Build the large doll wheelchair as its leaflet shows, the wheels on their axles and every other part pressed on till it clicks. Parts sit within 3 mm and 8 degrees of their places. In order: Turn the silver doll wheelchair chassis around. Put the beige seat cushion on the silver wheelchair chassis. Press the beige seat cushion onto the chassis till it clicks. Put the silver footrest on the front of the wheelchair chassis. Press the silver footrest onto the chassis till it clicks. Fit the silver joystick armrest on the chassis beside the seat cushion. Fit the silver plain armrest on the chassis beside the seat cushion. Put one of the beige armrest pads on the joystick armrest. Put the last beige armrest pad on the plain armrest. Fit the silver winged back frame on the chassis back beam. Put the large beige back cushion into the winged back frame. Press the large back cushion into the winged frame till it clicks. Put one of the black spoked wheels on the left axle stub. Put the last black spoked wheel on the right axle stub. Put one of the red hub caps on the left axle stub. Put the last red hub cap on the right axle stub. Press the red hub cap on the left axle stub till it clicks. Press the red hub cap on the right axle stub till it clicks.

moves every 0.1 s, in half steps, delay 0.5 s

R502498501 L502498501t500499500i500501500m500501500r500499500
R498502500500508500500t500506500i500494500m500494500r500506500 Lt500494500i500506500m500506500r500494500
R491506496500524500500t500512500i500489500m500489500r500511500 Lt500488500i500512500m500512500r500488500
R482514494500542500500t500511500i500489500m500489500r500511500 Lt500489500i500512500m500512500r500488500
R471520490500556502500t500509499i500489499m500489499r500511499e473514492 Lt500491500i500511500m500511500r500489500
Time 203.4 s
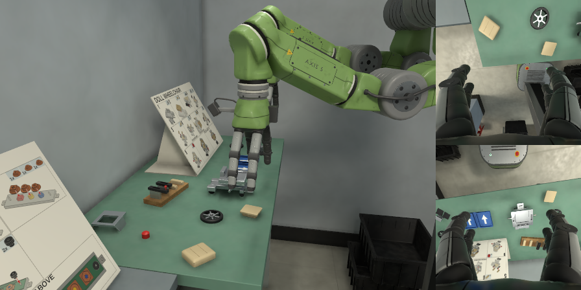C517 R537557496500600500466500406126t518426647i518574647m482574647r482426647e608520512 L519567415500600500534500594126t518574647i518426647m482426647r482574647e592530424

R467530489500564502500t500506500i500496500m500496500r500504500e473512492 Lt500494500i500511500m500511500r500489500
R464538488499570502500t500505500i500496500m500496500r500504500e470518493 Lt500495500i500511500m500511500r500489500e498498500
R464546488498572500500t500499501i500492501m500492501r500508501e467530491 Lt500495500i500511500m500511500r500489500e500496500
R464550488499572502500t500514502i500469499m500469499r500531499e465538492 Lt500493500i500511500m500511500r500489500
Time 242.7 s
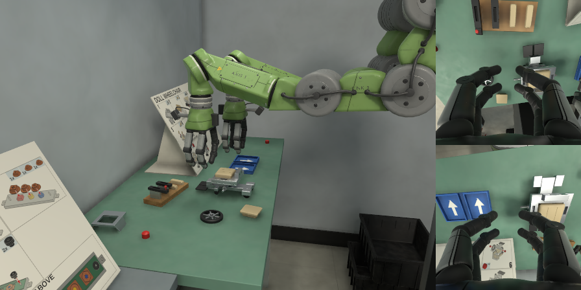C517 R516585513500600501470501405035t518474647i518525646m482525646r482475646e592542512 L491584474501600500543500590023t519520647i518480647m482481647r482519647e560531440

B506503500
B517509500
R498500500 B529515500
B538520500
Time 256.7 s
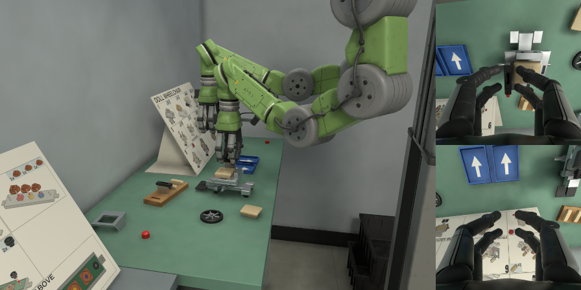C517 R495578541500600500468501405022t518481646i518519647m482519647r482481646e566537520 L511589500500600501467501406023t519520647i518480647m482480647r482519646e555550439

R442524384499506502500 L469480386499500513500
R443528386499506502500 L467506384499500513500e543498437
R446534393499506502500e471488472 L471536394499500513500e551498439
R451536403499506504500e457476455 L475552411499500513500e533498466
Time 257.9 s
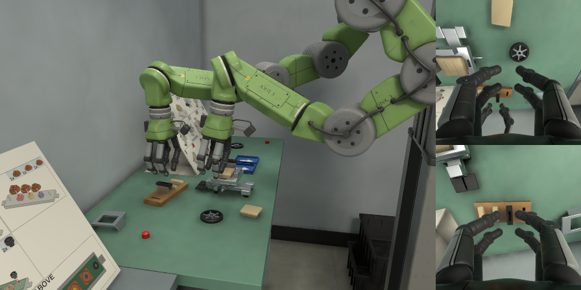C517 R464591479501600500457501410022t518481646i518519647m482520647r482481646e539531495 L499584457484599503467498406023t519520647i518480647m482480647r482519646e570546416

R501500504
hold
R503500503
hold
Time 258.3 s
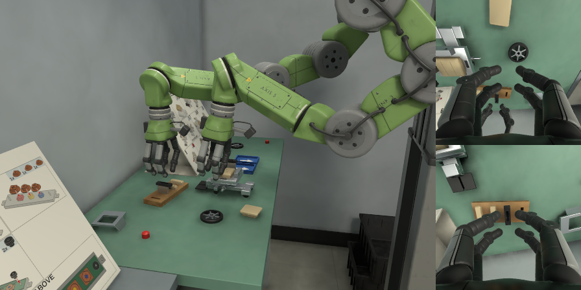C517 R464591479500600500457500410022t518481646i518519647m482520647r482481646e539531494 L499584457483599503467497406023t519520647i518480647m482480647r482519646e571547416

hold
hold
R504514501500496500500e502490500 Le502492500
R505532503500494500500e500492500
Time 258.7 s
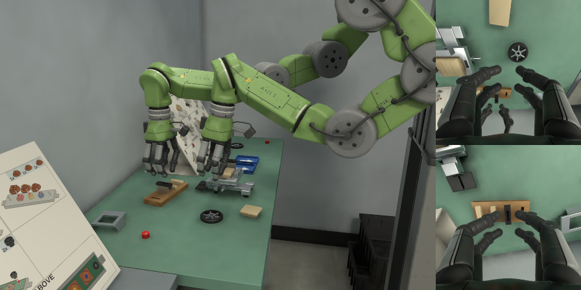C517 R463592480500600500457500410022t518481646i518519647m482520647r482481646e539531494 L499584457483599503467497406023t519520647i518480647m482480647r482519646e571547416

R505538503500494500500e500498500
R503536503e500506500
R500524502e496506501 Le498500500
R502518501
R502508500
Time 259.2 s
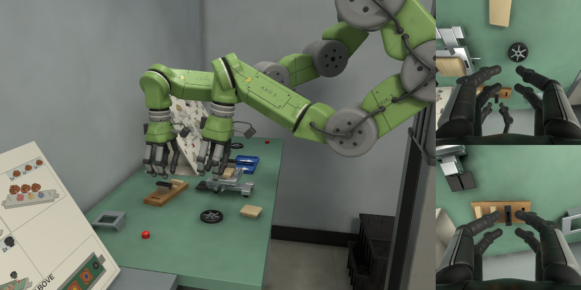C517 R464594480500600500458500409022t518481646i518519647m482520647r482481646e539530494 L499584457483599503467497406023t519520647i518480647m482480647r482519646e571546416

hold
hold
hold
R502498501
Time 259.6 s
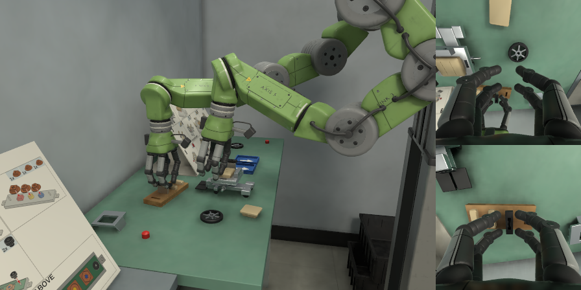C517 R464601480501600500460500408022t518481646i518519647m482520647r482481646e539531495 L499584457483599503467497406023t519520647i518480647m482480647r482519646e571546416

Rt500502500i500497500m500497500r500503500
Rt500504500i500495500m500495500r500505500
Ri500495500
Rt500504500i500495500m500495500r500505500
Rt500504500i500495500m500495500r500505500
Rt500504500i500495500m500495500r500505500
Rt500505498i500490496m500490496r500509496
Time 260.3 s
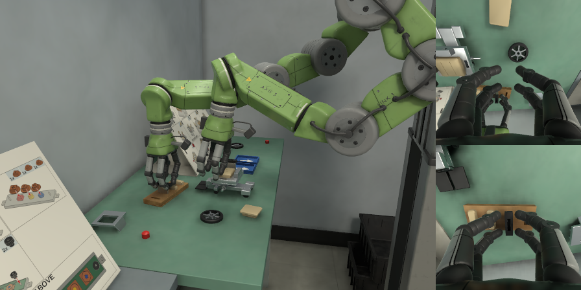C517 R464602480500600500460500408022t518481646i518519647m482519647r482481647e539531495 L499584457483599503467497406023t519520647i518480647m482480647r482519646e571546416

Rt500519490i500470483m500470483r500529483
Rt500532479i500455465m500455466r500544466
Rt500535476i500452460m500452460r500548460
R502496501m500453461r500547462 L504496499
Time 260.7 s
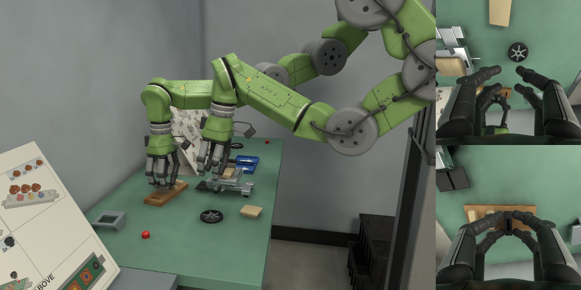C517 R464602480500600500460500408012t518485646i518514647m482514647r482486647e539531495 L499584457483599503467497406023t519520647i518480647m482480647r482519646e571546416

R502486501t500533478 L509474488
R504472501500498500500m500453462r500546463 L516450472
R506460501500492500500 L525426455
R512454499500482500500 L529416446e522468489
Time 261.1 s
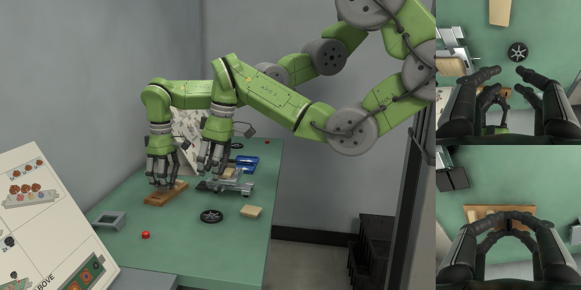C517 R464602480500600500460500408007t518488645i518511646m482512646r482489646e539531495 L499584457483599503467497406023t519520647i518480647m482480647r482519646e571546416

R523460501500458500500e515508503 L528428450e519476492
R529468501500436500500e521520503 L520450462e511486495
R536478504500424500500 L512478479
R536474504500420500500 L503490493
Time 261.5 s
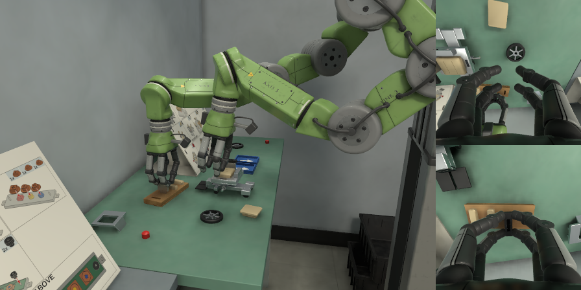C517 R464599480501600500460500408007t518489645i518511646m482512646r482489645e539531495 L500579454483599503467497406023t519520647i518480647m482480647r482519646e573544415

R540480503502418500500
R539480501502418500500
R539484501501418498500
R539484501500418498500
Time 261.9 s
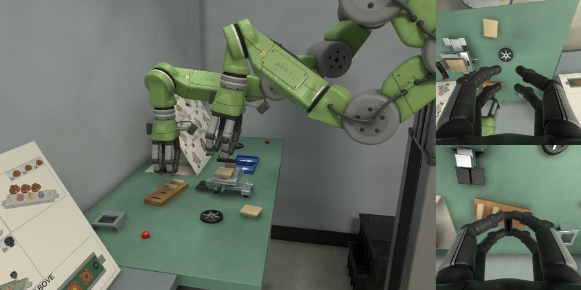C517 R467592480500600500487500401007t518489645i518511646m482512646r482489645e543533495 L505565444483598504467498406023t519520647i518480647m482480647r482519646e577539412

R539486501500420498500
R538488504500420500500
R538488504500418500500
R539490501501418498500
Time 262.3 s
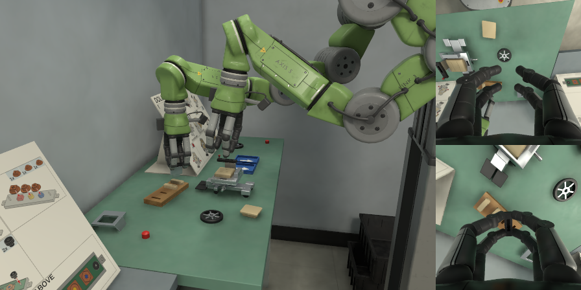C517 R475587480499600500543500410007t518489645i518511646m482512646r482489645e550536496 L505564443483599503467497406023t519520647i518480647m482480647r482519646e577538413

R539490501501418498500
R537492502500418500500
R537494502500418500500
R539494501500418500500
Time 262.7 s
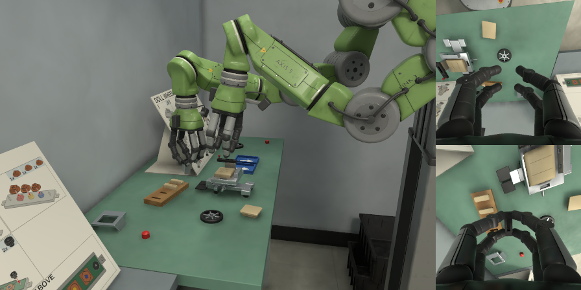C517 R482584481499600500585500448007t518489645i518511646m482512646r482489645e556537497 L505564443483599503467497406023t519520647i518480647m482480647r482519646e577538413

R540496503501418498500
R538498504501418498500
R537502502500418498500
R537502500500420500500
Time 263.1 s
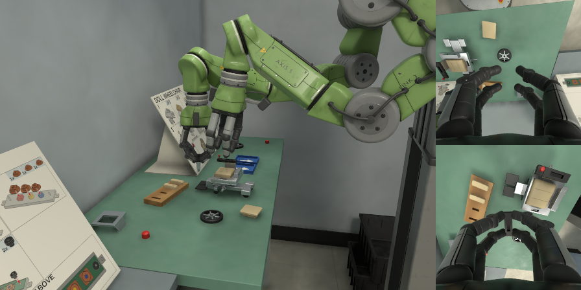C517 R490582481500600500600500504007t518489645i518511646m482512646r482489645e564536498 L505564443483599503467497406023t519520647i518480647m482480647r482519646e577538413

R535504502500426500500
R531508501500436500500
R521518501500456500500
R513526501500476498500
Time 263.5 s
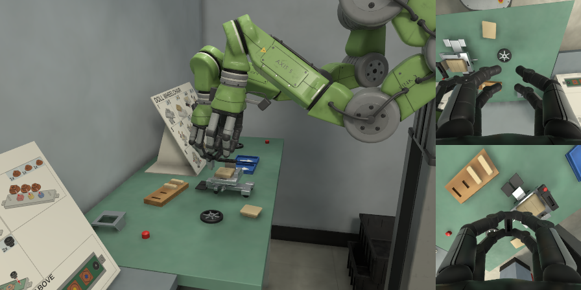C517 R497582481500600501581500559007t518489645i518511646m482512646r482489645e571535499 L505564443483599503467497406023t519520647i518480647m482480647r482519646e577538413

R506520501
R504508499500498500500
R502500500
hold
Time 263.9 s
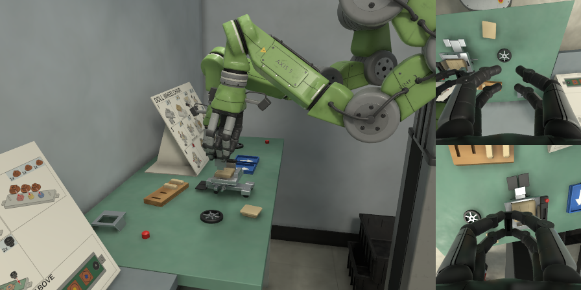C517 R505583481499600500536500593007t518489645i518511646m482512646r482489645e579535500 L505564443483599503467497406023t519520647i518480647m482480647r482519646e577538413

hold
hold
hold
R500502500
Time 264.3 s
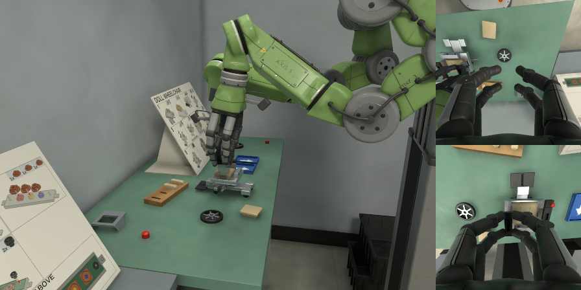C517 R505587481500600500530500595007t518489645i518511646m482512646r482489645e579536500 L505564443483599503467497406023t519520647i518480647m482480647r482519646e577538413

R500506500
R502508500
R502510500
R502510500498500500500
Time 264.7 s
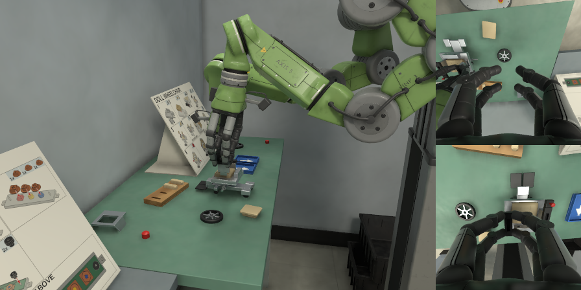C517 R505587482500600500530500595007t518489645i518511646m482512646r482489645e579536500 L505564443483599503467497406023t519520647i518480647m482480647r482519646e577538413

R502510500
R502510500
R502512500
R502512500
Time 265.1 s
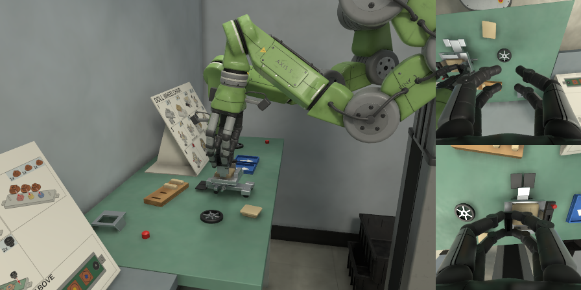C517 R505588481500600500530500595007t518489645i518511646m482512646r482489645e579536500 L505564443483599503467497406023t519520647i518480647m482480647r482519646e577538413

R502510500
R502510500
R502514501
R504518501i500452460r500546465
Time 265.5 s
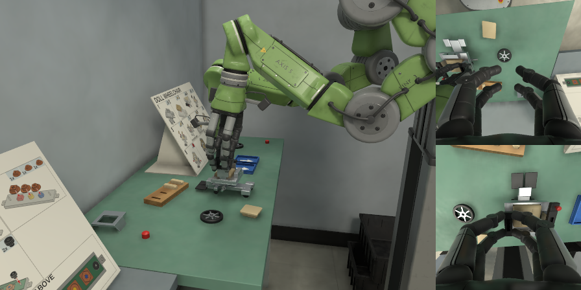C517 R505591481500600499530501595007t518489645i518511646m482512646r482489645e579538501 L505564443483599503467497406023t519520647i518480647m482480647r482519646e577538413

R504522501
R503522503
R500500502500500500500t500533478i500453462r500546463
R503500503
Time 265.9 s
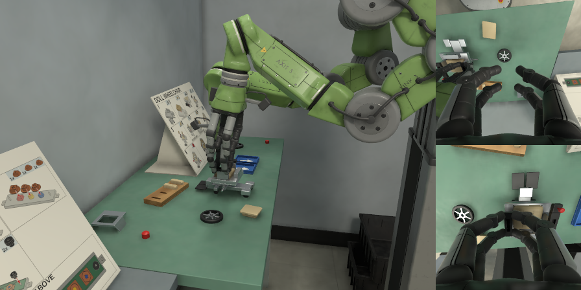C517 R505592481499600499530501595007t518489645i518511646m482512645r482489645e579538500 L505564443483599503467497406023t519520647i518480647m482480647r482519646e577538413

R500502502
hold
hold
hold
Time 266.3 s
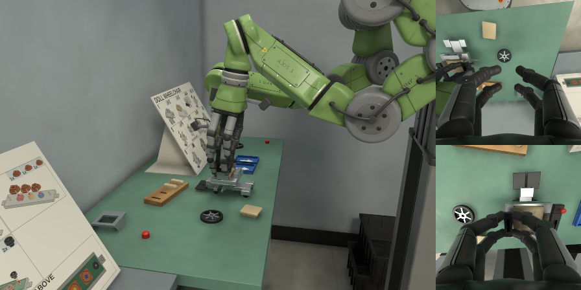C517 R505592481499600499530501595007t518489645i518511646m482512645r482489645e579538500 L505564443483599503467497406023t519520647i518480647m482480647r482519646e577538413

R502500500
hold
hold
hold
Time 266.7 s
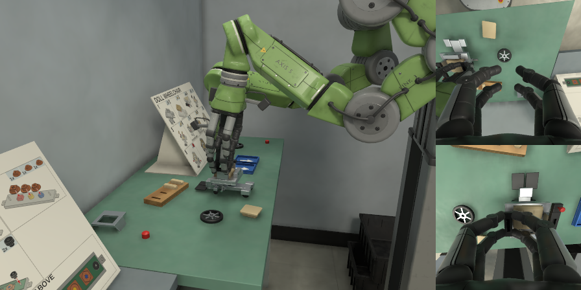C517 R505592481499600499530501595007t518489645i518511646m482512645r482489645e580538501 L505564443483599503467497406023t519520647i518480647m482480647r482519646e577538413

R502498500
hold
hold
hold
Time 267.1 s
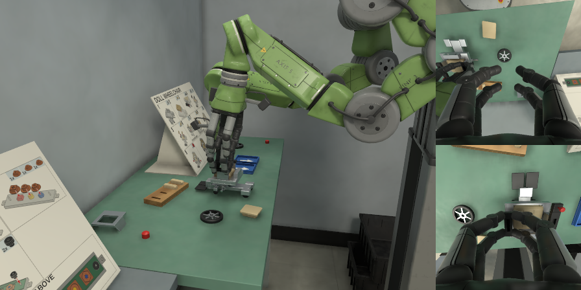C517 R505592481499600499530501595007t518489645i518511646m482512645r482489645e580538500 L505564443483599503467497406023t519520647i518480647m482480647r482519646e577538413

hold
Rt500520489i500469482m500470483r500530483
Rt500502499i500496499m500496499r500504499
Rt500499500i500501500m500501500r500499500
Rt500499500i500501500m500501500r500499500
Rt500499499i500501499m500501499r500499499
Rt500498500i500501500m500501500r500499500
Rt500497500i500502500m500502500r500498500
Ri500502500m500502500r500498500
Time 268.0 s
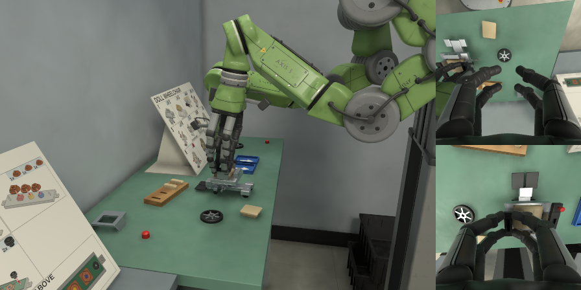C517 R505592481499600499530501595008t518488645i518512646m482512646r482488646e580538500 L505564443483599503467497406023t519520647i518480647m482480647r482519646e577538413

Rt500500499m500501500
Rt500500501i500503500m500502500r500497500
R502492501t500499501i500503500m500502500
R503480503t500497502m500503501r500497501
R503466503
R502458501501500498500
R502456501
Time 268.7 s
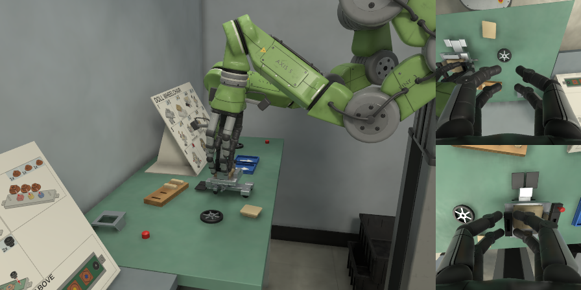C517 R505592481499600499530501595016t518484645i518516646m482516646r482484646e580538500 L505564443483599503467497406023t519520647i518480647m482480647r482519646e577538413

R502458500
R502466500
R504482499500500500500
hold
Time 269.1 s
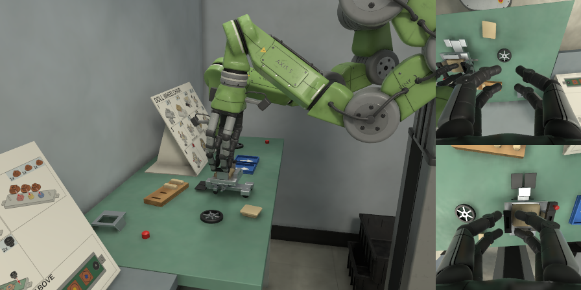C517 R505587481499600499530501595021t518481647i518519646m482519647r482481646e579536500 L505564443483599503467497406023t519520647i518480647m482480647r482519646e577538413

R502500501
hold
Rt500497501i500503502m500502501r500497501
Rt500485504i500515504m500514503r500486504
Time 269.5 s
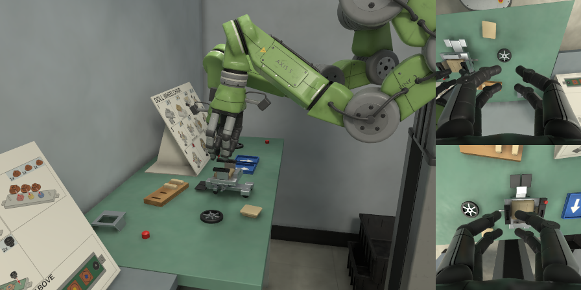C517 R505580481500600500530500595022t518481647i518519646m482519647r482481647e578532500 L505564443483599503467497406023t519520647i518480647m482480647r482519646e577538413

Rt500466504i500534504m500534504r500466504
Rt500457501i500546500m500547500r500454500
Rt500462496i500542496m500542496r500458496
Rt500476495m500526495
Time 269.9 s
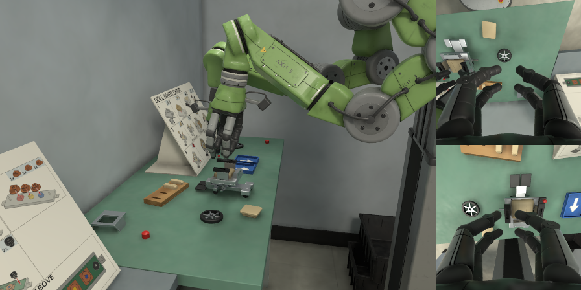C517 R505579481500600500530500595022t518481647i518519646m482519647r482481647e578532500 L505564443483599503467497406023t519520647i518480647m482480647r482519646e577538413

hold
hold
hold
hold
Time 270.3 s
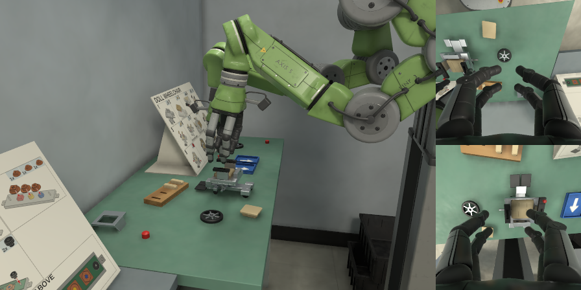C517 R505579481500600500530500595082t518450651i518548651m482548652r482452651e578532500 L505564443483599503467497406023t519520647i518480647m482480647r482519646e577538413

hold
R479484505502502500500t500508500i500495500m500495500r500505500
R451472511504506499500t500513500i500489500m500490500r500511500
R416482518507510496500t500512500i500488500m500489500r500512500
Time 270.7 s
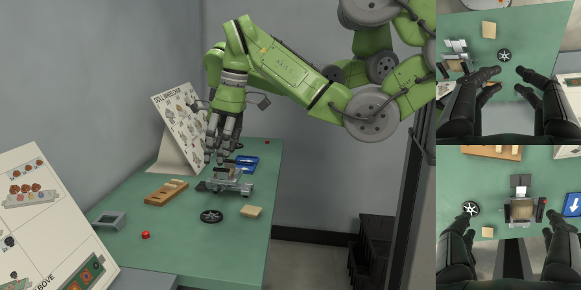C517 R505580481500600500530500595126t518427647i518574646m482573647r482427647e578532500 L505564443483599503467497406023t519520647i518480647m482480647r482519646e577538413

R396510520509512496500t500509500i500489500m500489500r500511500
R388540522512512497500t500506500i500489500m500489500r500511500
R396566522510510500500i500488500m500489500r500511500
R414584518508508500500t500504500i500488500m500489500r500511500
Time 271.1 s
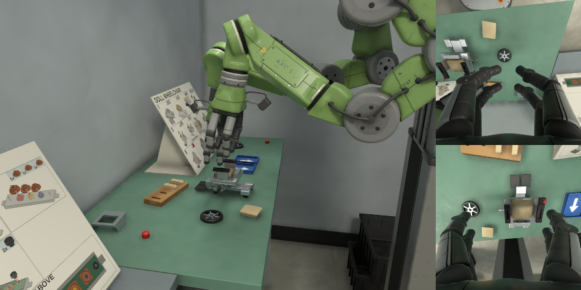C517 R502578482500600501531499595125t518431647i518571647m482571647r482429647e573530499 L505564443483599503467497406023t519520647i518480647m482480647r482519646e577538413

R432590516507508503500t500506500i500488499m500489500r500511499
R453576511505506503500t500507500i500488493m500489495r500511494
R471554507t500508500i500488489m500489491r500512490
R486528501t500508498i500488485m500488485r500513485
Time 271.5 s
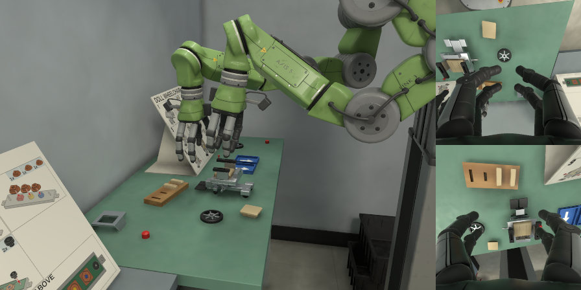C517 R484580486505600507538492592100t518442647i518558647m482558647r482442647e556526497 L505564443483599503467497406023t519520647i518480647m482480647r482519646e577538413

Rt500509495i500489490m500489488r500511489
Rt500509491i500490494m500489492r500510493
R502500501t500510488i500490498m500490497r500510498
Rt500511488i500494499m500494499r500506499
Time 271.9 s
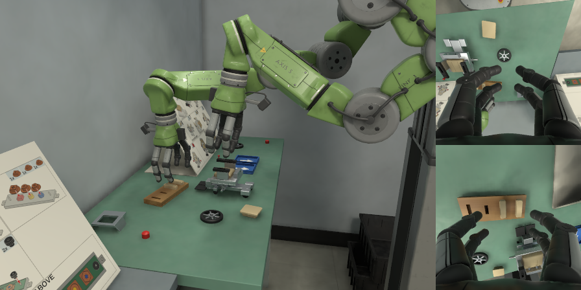C517 R469597489508599512542486589078t518449647i518543645m482545646r482456645e539524495 L505564443483599503467497406023t519520647i518480647m482480647r482519646e577538413

Rt500510493i500495500m500495500r500505500
Rt500508497i500496500m500495500r500504500
Rt500506499
Rt500505500
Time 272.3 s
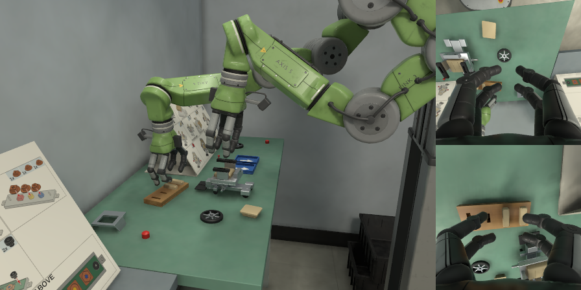C517 R467601489506599512543487589053t518460642i518529631m482530632r482471631e538524495 L505564443483599503467497406023t519520647i518480647m482480647r482519646e577538413

Rt500506500
R504508499t500505498i500494497m500494497r500506497
R502524500t500503500i500500501m500499500r500501500
R502534500t500503498i500494497m500493497r500507497
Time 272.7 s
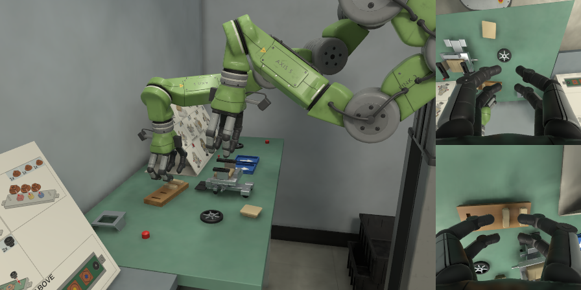C517 R467601489506599512543487589031t518473631i518521631m482522631r482479631e538524495 L505564443483599503467497406023t519520647i518480647m482480647r482519646e577538413

R502534500t500500501i500503501m500503501r500497501
R502530500
R502522501i500504502m500504502r500496502
R502512501
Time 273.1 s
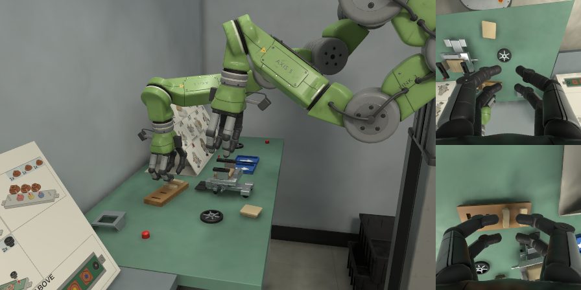C517 R467602489506599512543487589023t518479630i518519630m482519630r482481630e538524495 L505564443483599503467497406023t519520647i518480647m482480647r482519646e577538413

hold
R504502501
hold
hold
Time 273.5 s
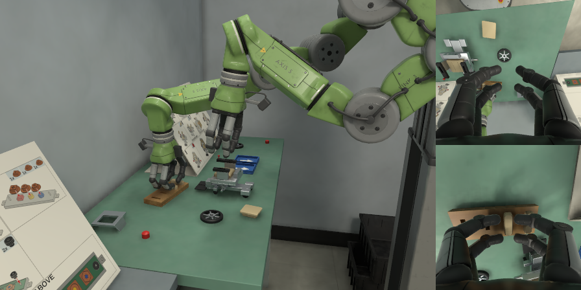C517 R467609489506599512543487589021t518481630i518518629m482518630r482482629e536525495 L505564443483599503467497406023t519520647i518480647m482480647r482519646e577538413

Rt500506501i500495500m500495500r500504501
hold
R505500503500500500500i500495500m500495500r500505501
Rt500503500i500495500m500495500r500505500
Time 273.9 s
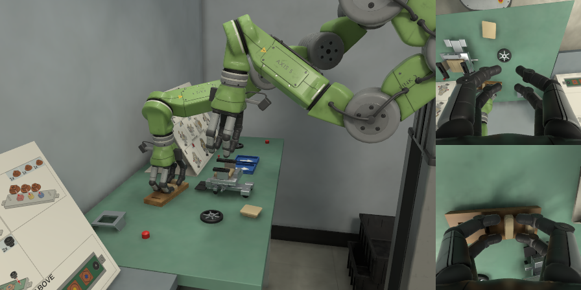C517 R466610489506599511543487589023t518481630i518519631m482519631r482481630e535525495 L505564443483599503467497406023t519520647i518480647m482480647r482519646e577538413

Rt500502500i500500499m500500499r500505500
Rt500497500i500501500m500501500r500505500
Rt500502497i500493496m500493496r500506496
Rt500506495i500485492m500485492r500511493
Rt500511493i500481488m500479488r500517488
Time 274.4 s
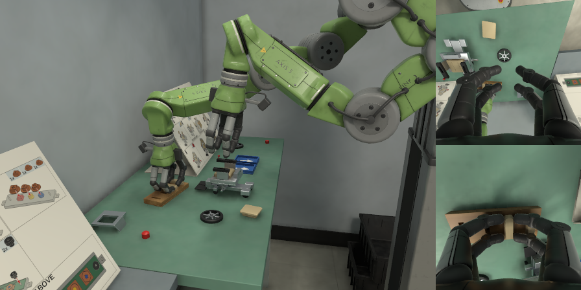C517 R466610489506599511543487589013t518487631i518515631m482515631r482485631e536525495 L505564443483599503467497406023t519520647i518480647m482480647r482519646e577538413

Ri500483491m500481490
R502494500i500484491m500483490
R502482500
R507464503
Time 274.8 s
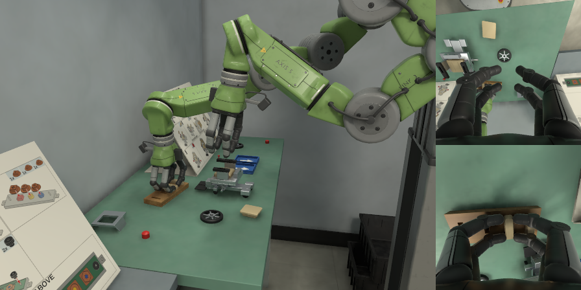C517 R467611489506599511543487589010t518487630i518513629m482514630r482488630e536525495 L505564443483599503467497406023t519520647i518480647m482480647r482519646e577538413

R517446504
R535430510498498500500
R557414516496494501500
R579410521494492501500
